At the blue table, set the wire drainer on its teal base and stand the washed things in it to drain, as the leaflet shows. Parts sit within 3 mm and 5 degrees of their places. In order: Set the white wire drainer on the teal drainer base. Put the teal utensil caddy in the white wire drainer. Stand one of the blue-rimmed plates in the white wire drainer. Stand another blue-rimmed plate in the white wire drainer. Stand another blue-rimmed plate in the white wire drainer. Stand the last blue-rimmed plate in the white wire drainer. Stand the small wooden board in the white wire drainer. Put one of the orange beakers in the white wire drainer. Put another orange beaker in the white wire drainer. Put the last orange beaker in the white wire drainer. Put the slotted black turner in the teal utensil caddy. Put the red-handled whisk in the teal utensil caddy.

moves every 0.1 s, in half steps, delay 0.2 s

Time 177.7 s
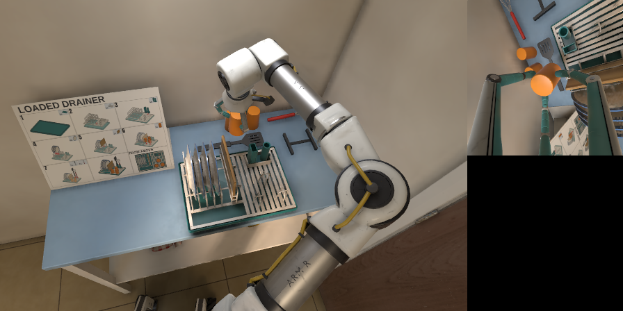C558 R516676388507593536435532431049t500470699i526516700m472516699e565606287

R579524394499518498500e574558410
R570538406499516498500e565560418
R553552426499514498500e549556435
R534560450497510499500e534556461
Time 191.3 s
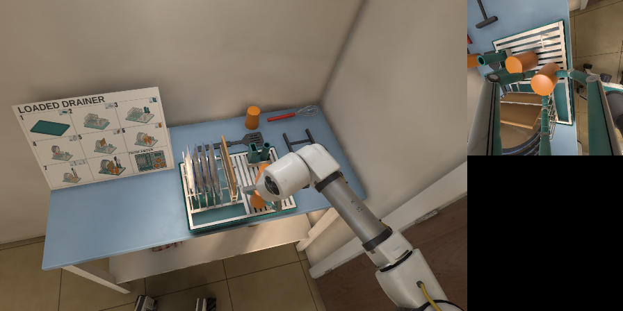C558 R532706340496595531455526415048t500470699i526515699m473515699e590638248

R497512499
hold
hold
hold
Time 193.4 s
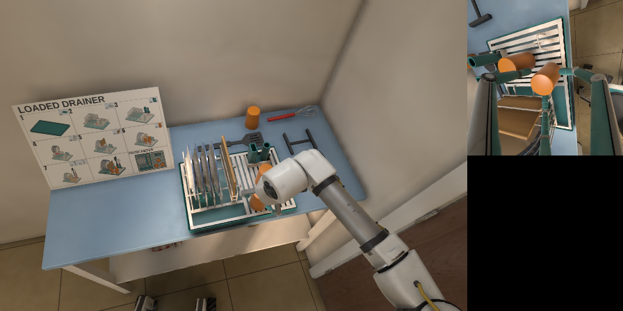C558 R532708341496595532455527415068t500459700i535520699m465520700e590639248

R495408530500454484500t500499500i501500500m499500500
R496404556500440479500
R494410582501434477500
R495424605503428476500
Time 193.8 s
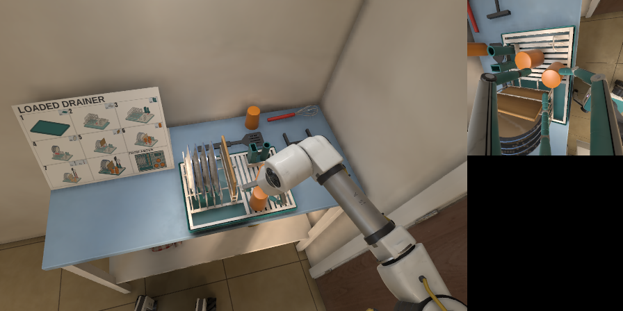C558 R532695345496595532478530407069t500459700i535520699m465520700e588633253

R493438622503426476500
R493456631505424475500e454446595
R494468637504424473500
R494478637504424473500
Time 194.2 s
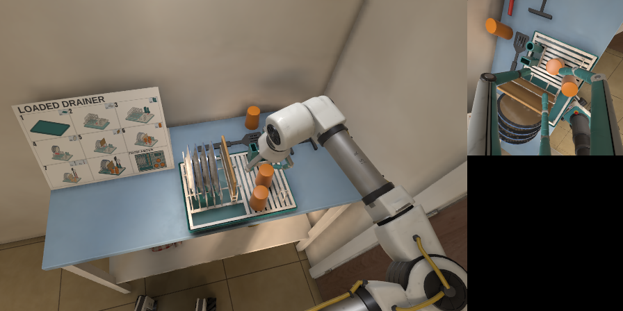C558 R531684365496595531522531407069t500459700i535520699m465520700e582622268

R495486639506424474500
R495494639506424474500
R495502639506424474500e430502601
R494510637505424475500e421506602
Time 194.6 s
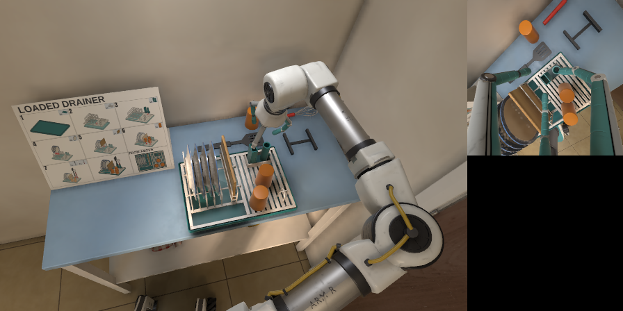C558 R531682388497595531564525427069t500459700i535520699m465520700e571617286

R494518637505424475500e415520600
R495530634506424474500
R496544627506426474500
R494558608505430475500
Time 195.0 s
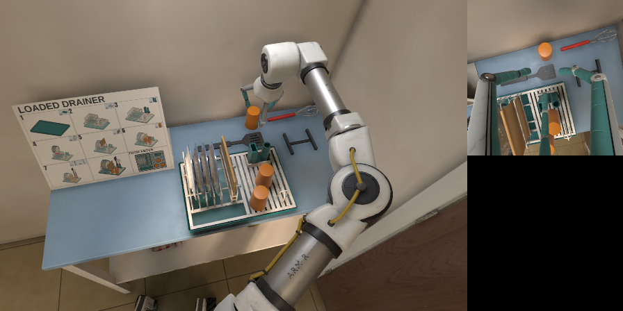C558 R530684412497595531592515463069t500459700i535520699m465520700e556619303

R497570583506438477500
R497572554505452484500
R499566528505468488500
R500544509503482494500
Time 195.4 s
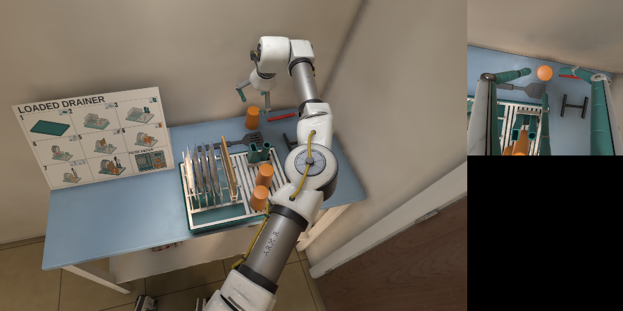C558 R529695428497595531600503499069t500459700i536520699m465520700e542628316

hold
hold
hold
hold
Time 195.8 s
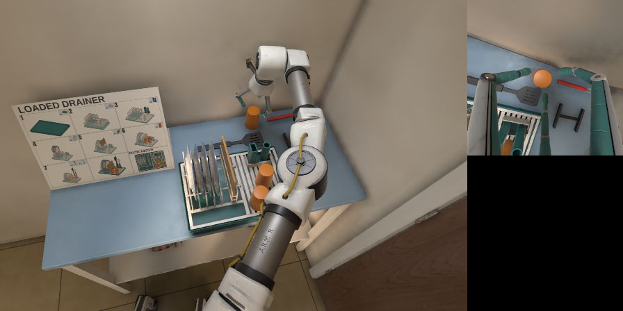C558 R529701430497595532600501507069t500459700i536520699m465520700e542632317

R496508497
R494520497501502497500
R495534496
R495540496
R498544496
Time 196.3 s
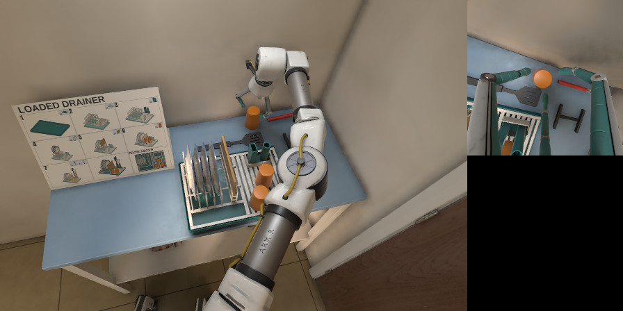C558 R529703430498595532600500506069t500459700i536520699m465520700e542633317

R498542496
R498534496
R498526496
R498514496
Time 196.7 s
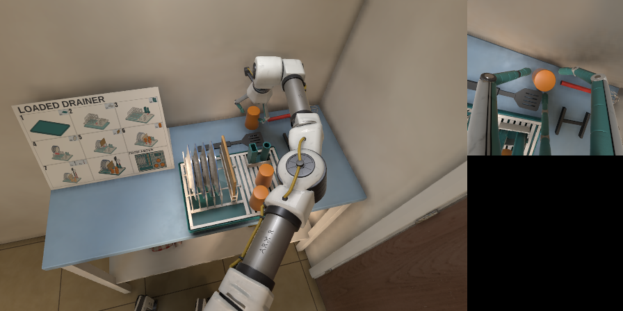C558 R529711430499595532600499506069t500459700i536520699m465520700e542636317

hold
hold
hold
Rt500503500i497499500m503499500
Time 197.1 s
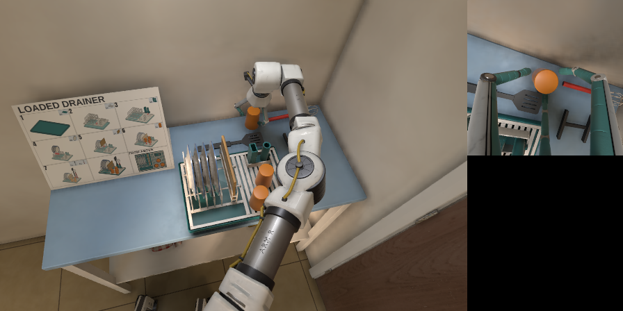C558 R529714430499595533600499506069t500459700i536520699m465520700e543637317

Rt500505500i496498500m504498500
Rt500505500i496498500m504498500
Rt500505500i496497500m504497500
Rt500505500i496497500m504497500
Rt500505500i496498500m504497500
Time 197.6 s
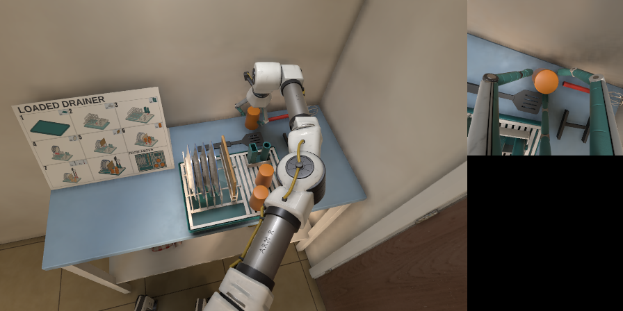C558 R529714430499595532600499506059t500464700i531518700m469518700e543637317

Rt500506500i495498500m505498500
Rt500506500i495498500m505498500
Rt500502499i498499499m503499499
Rt500505498i492495498m508495498
Rt500509497i487492496m513491496
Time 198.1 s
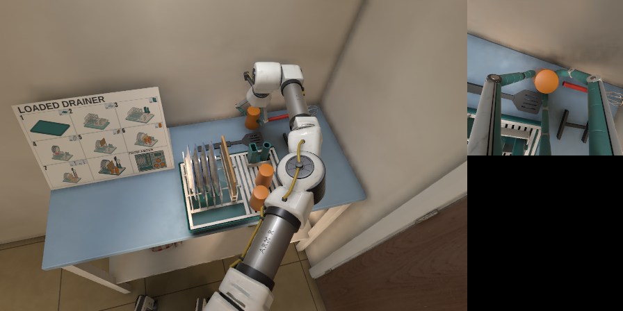C558 R529714430498595532600499506050t500470700i528517700m472516700e543637317

Rt500511497i485491496m515491496
R496494497m514491496
R496480497
R498462496
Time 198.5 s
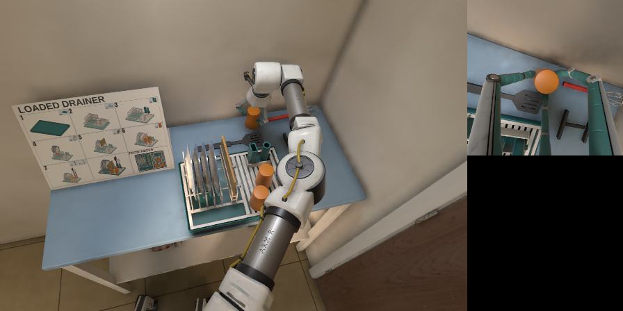C558 R529714430499595532600499506048t500471699i527516699m473516699e543637317

R499428494t500510498
R501398488
R501376477500502500500
R505366463500506500500
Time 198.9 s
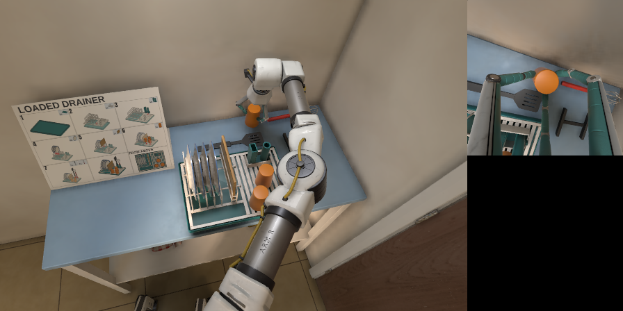C558 R529707430499595533600499506048t500471699i527516699m473516699e543633316

R512370442500510500500e538432457
R516380423500514500500e552430440
R522400402500516500500
R525418387498518501500
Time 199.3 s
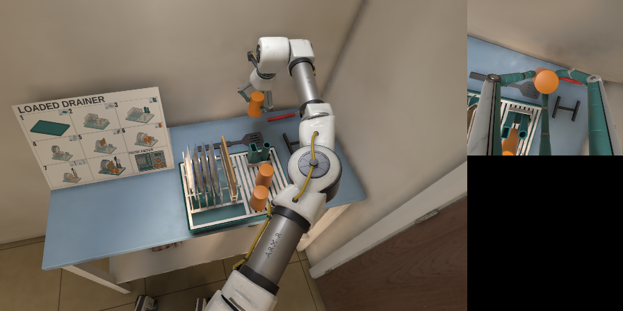C558 R531686423500594533600499502048t500471699i527516699m473516699e549621309

R528440374498518501500
R531454368498518501500
R533470362497518499500
R532480360497518499500e574502397
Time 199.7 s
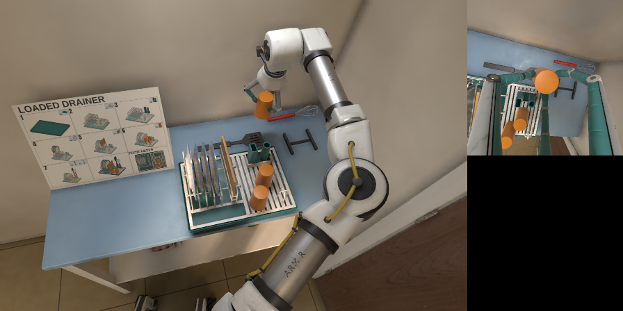C558 R536673405503594534600500492048t500471699i527516699m473515699e563614294

R532492360497518499500e570512394
R532502360498516501500e566522394
R530512361498516501500e564542395
R531524363498518501500e560556395
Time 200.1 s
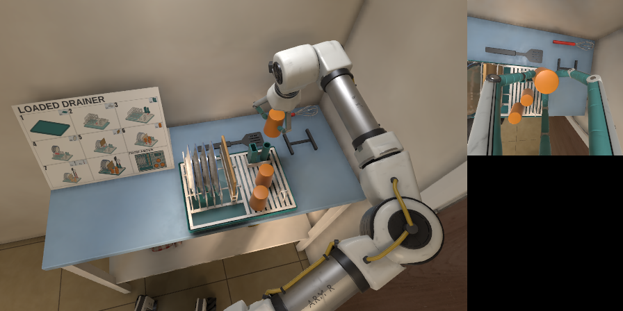C558 R542670382507594533598499482048t500471699i527516699m473515699e576615275

R529538369498518501500e550562403
R527552377497518499500
R522568397497516499500
R515578422497514499500
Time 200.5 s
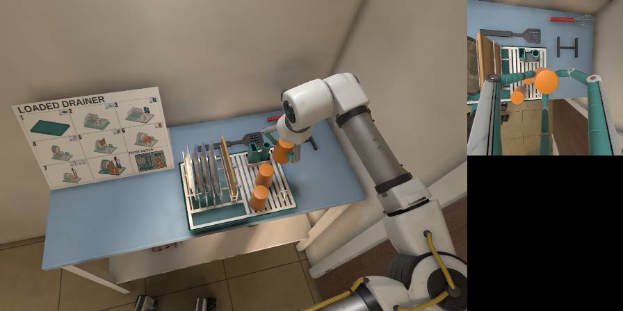C558 R548675360509594533596500472048t500471699i527516699m473515699e585624258

R508580451498510501500i487490496
R501570472498508501500
R500544487
R499522494497502499500
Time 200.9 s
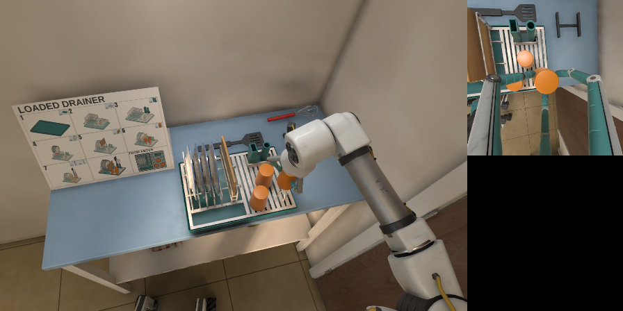C558 R551688347512594531594500465048t500471699i527516699m473515699e589634250

hold
hold
hold
hold
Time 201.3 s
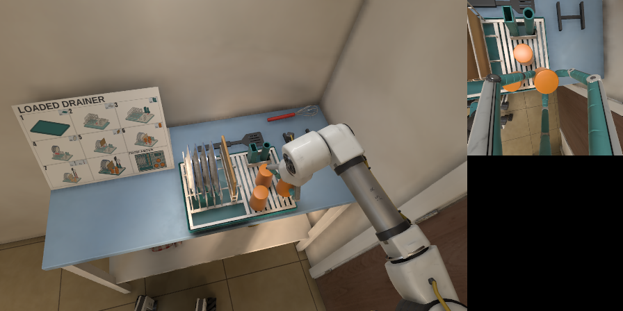C558 R552693346512595530593499464048t500470699i527515699m474515699e589634249

R495504498498500501500
R495512498494500501500
R495526498
R496538497
R496548497
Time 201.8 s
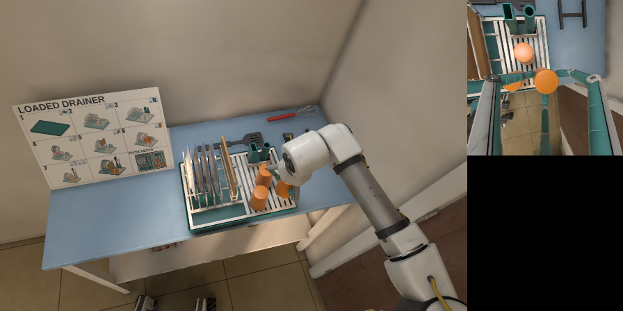C558 R551695346512595528593499464048t500470699i527515699m474515699e589634251

R498552496
R497550499
R497544499
R496532497
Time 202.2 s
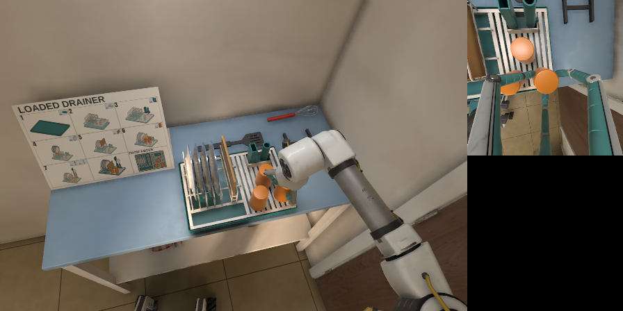C558 R551704346512596527593499464048t500470699i527515699m474515699e589636251

R498524496
R498512496
hold
hold
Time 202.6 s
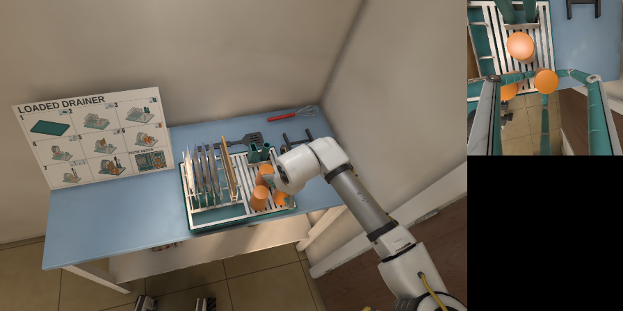C558 R551709346512595527593499464048t500470699i527515699m474515699e589637251

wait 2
Rt500505499i493496498m507495498
Rt500501500i500500501m500500501
Rt500499500i501500500m499501500
R497496499t500498500i501501500m499501500
Rt500498500i501501499m498501499
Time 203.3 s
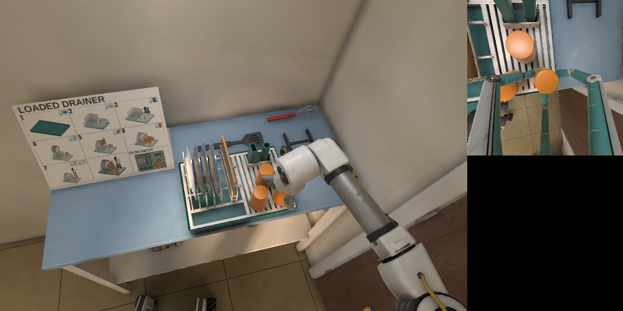C558 R551709346512595527593499464051t500469699i528516700m472516700e589637250

Rt500497500i502501500m498501500
Rt500493500i506503500m494503500
Rt500493500m494503500
hold
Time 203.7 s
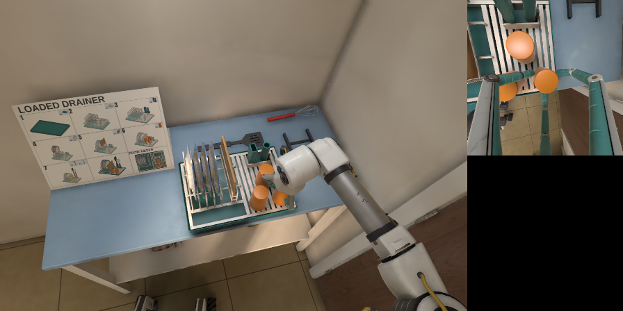C558 R551709346512595527593499464058t500465699i531518699m470518699e589637251

hold
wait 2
R496480497
R497458499
R497430499
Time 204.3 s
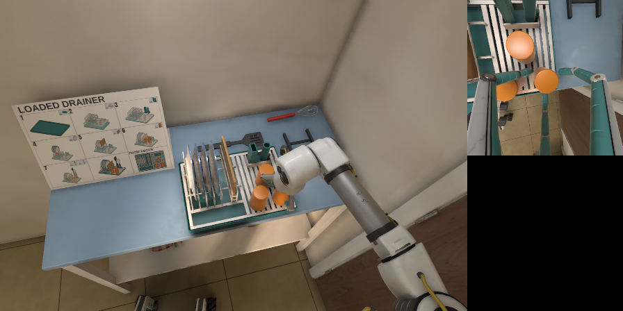C558 R551709346512595527593499464067t500460699i534520699m465520699e589637251

R497410499t500502500i498499500m502499500
R496396497t500508500i493496500m507496500
R496394497t500511500i490494500m510494500
R497406499t500511500i490495500m510494500e496474505
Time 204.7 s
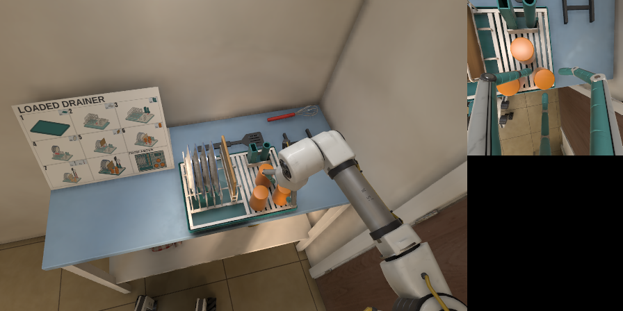C558 R551698346512595527593499464065t500461699i533519699m466520699e589635251

R497426499500500500500t500503499i495497499m505497499
R497452499t500500501i499500500m501500500
Rt500501500i499499500m501499500
Rt500506499i493496499m507496499
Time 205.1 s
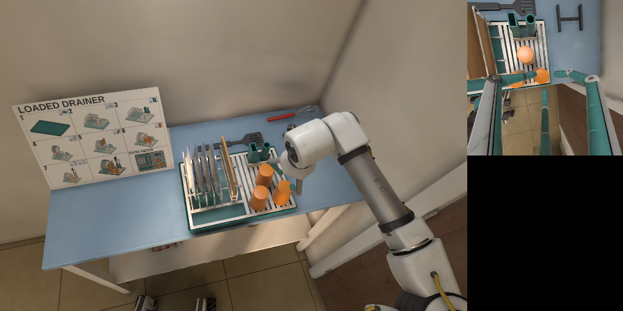C558 R551683346512595528593499464042t500472699i523513699m476514699e588631252

Rt500501500i501500500m500500501
Rt500504499i496498499m504498499
Rt500499501i503502501m498501501
Rm499501500 B502497505
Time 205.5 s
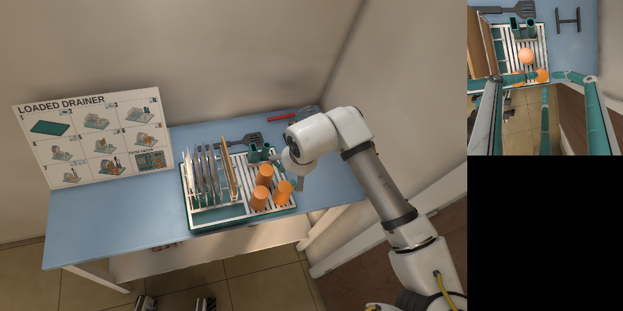C558 R551682346512595527593499464037t500475699i521512699m479512699e588630252

Rt500498501 B507488518
B515477535
B522468550
B526463559
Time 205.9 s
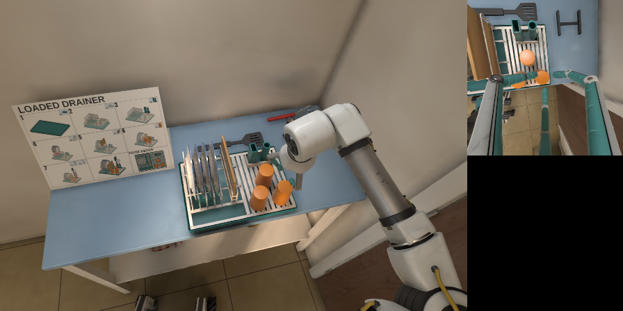C558 R548681351511595528594499467039t500474699i522513699m478513699e591631263

B527463560
R498496496 B524468553
B518476540
B509488523
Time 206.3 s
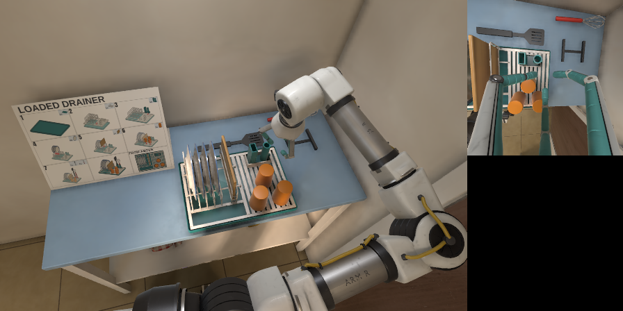C558 R543682379505596529599499483039t500474699i522513699m478513699e598631298

hold
hold
hold
hold
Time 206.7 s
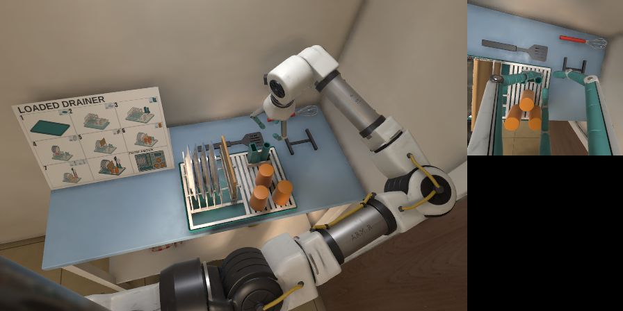C558 R538682387504595529599499489039t500474699i522513699m478513699e597630307

hold
hold
hold
hold
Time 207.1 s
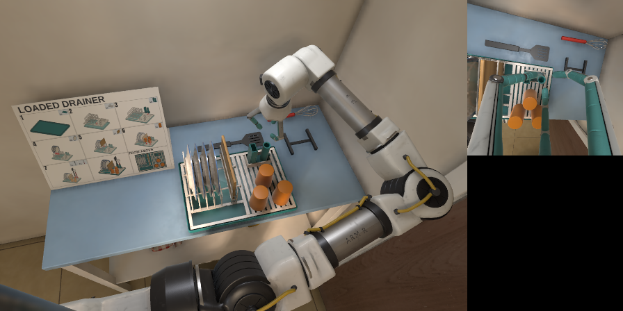C558 R537681387504595530599499489039t500474699i522513699m478513699e598630306

hold
hold
R498490496
R498476496e504510503
R498458496e502500504
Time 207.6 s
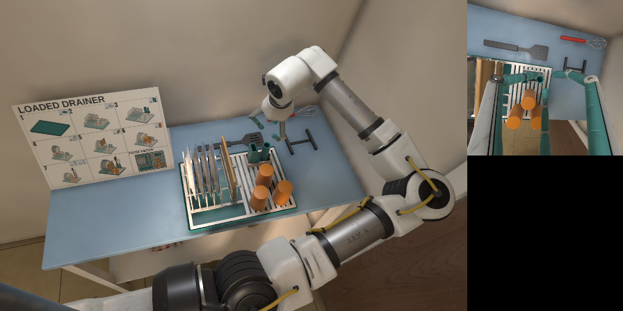C558 R538682387504595530599499489039t500474699i522513699m478513699e598630306

R500442496e502498508
R500440496e499486507
R498438496e500478504
R496444497e501472502
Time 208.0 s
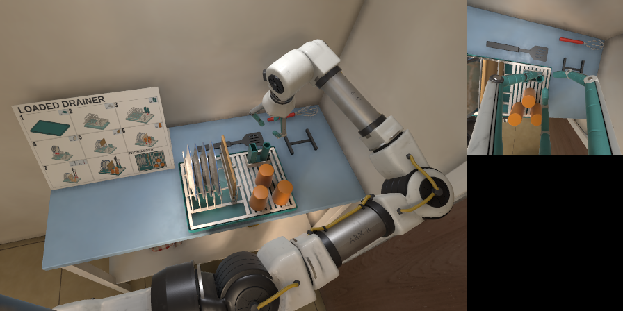C558 R538675387504595530599499489039t500474699i522513699m478513699e597629308

R496446497e501472502
R497450499e501472502
R497458499e500476500
R497472499
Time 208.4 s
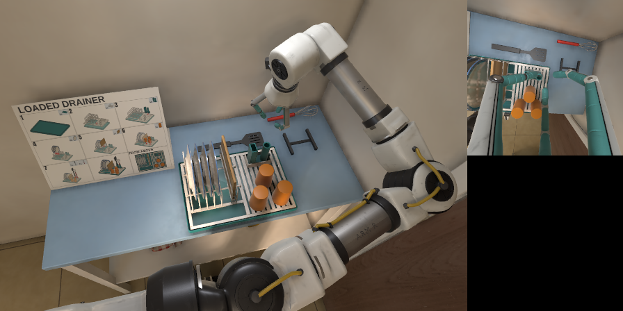C558 R538665387504595530599499489039t500474699i522513699m478513699e597624309

R499486498
hold
R499496498
hold
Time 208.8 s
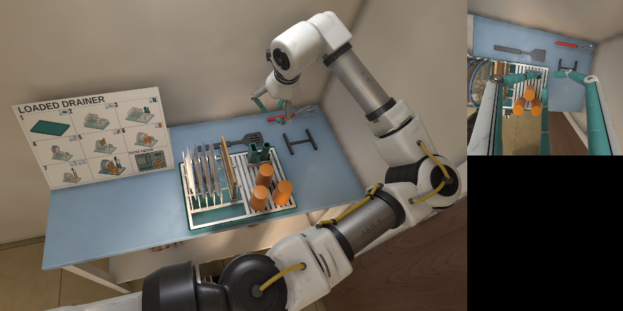C558 R538662387504595529599499489039t500474699i522513699m478513699e596622309

hold
R482510505498496505500e503492496
R466528513495494512500
R448548526490488519500
R437564534487482527500
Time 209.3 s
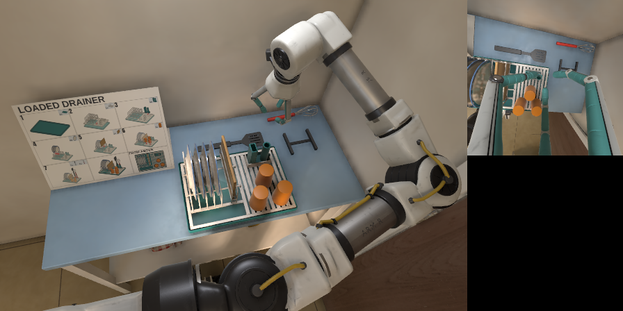C558 R536663388501596529600501491039t500474699i522513699m478513699e596621310

R432572539484478534500
R430574540485478535500
R429578538483478536500
R429582538485478535500
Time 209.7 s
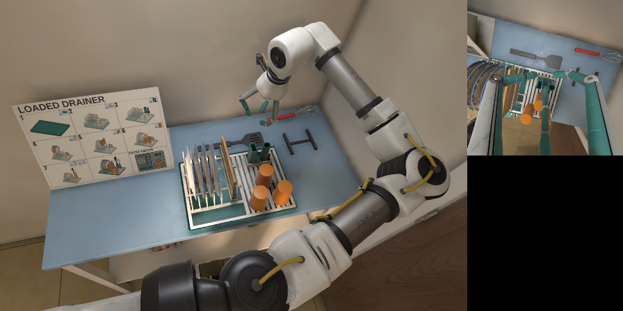C558 R524675394483597519598518501039t500474699i522513699m478513699e593625315

R434588538483478536500
R439592535486478537500
R448598530486478537500
R460602526486478537500
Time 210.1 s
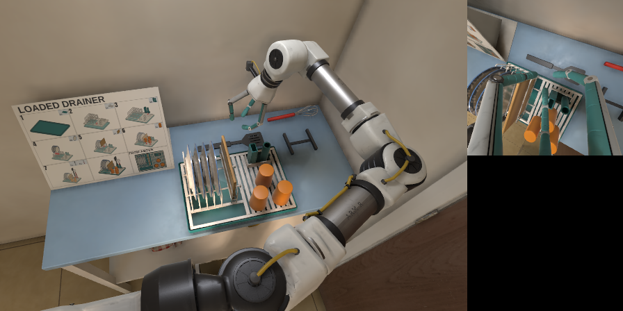C558 R511689399462592505592538510039t500474699i522513699m478513699e587632322

R472608520485478535500
R483608514486480533500e455566531
R489594506489484526500
R495572503493488520500
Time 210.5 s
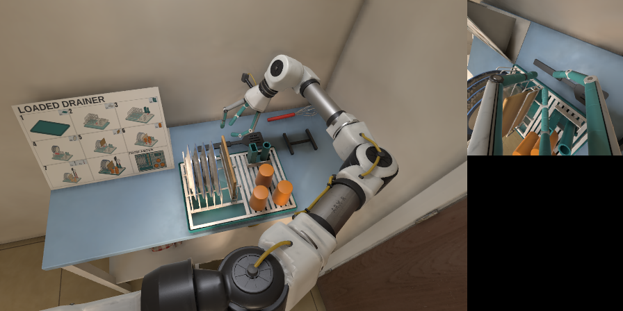C558 R505707403444582490580557517039t500474699i522513699m478513699e580643327

R497542499
hold
hold
hold
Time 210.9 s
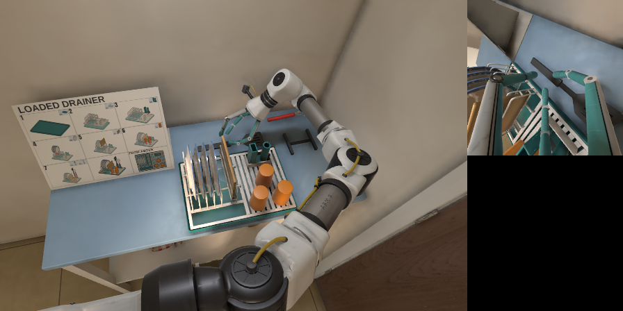C558 R504716403437576484574565519039t500474699i522513699m478513699e576649330

hold
R498506496
R497514495499502498500
R497526495
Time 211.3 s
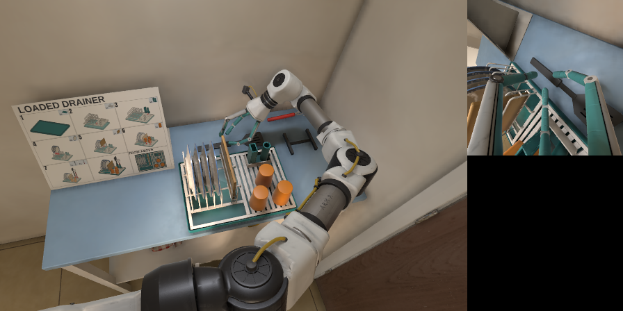C558 R504717403437576484574565519039t500474699i522513699m478513699e576649329

R496532497
R496534497
R498532496
R498528496
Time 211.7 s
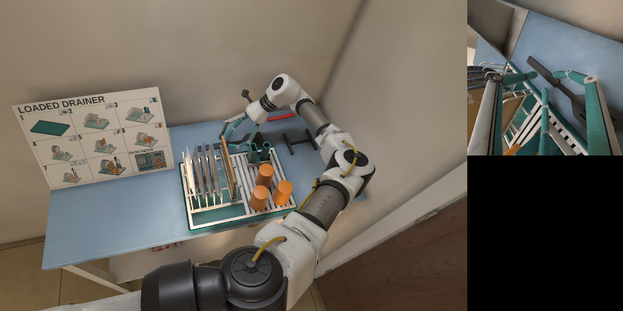C558 R503722403438577484575564518039t500474699i522513699m478513699e575651330

R500520496
R499510498
hold
hold
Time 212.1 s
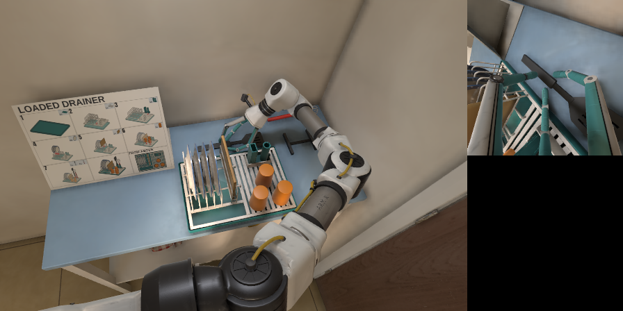C558 R504726403438577484574564518039t500474699i522512699m478513699e575653330

hold
R498500496t500505500i496498500m504498500
Rt500511500i491496500m509495500
Rt500511500i490495500m510495500
Rt500503499i496499499m504498499
